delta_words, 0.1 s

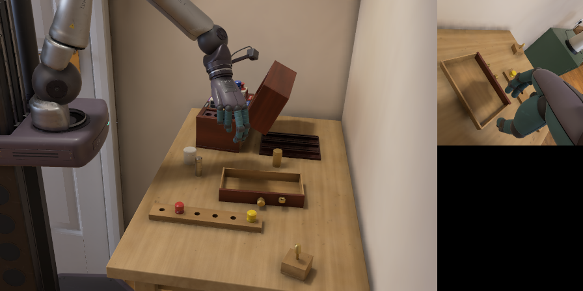R 55 518 1097, 1 100 -1, 39 -1 -92, 46, tips 15 16 124, 24 77 125, 6 77 126, -10 40 66, -21 39 59. Base. Camera 667, 1 45 89, 100 -3 0

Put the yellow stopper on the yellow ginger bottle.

R right 13 down 17 near 61 tipaway 0 open 1t500500500i500500500m500500500l501500500 B500500500
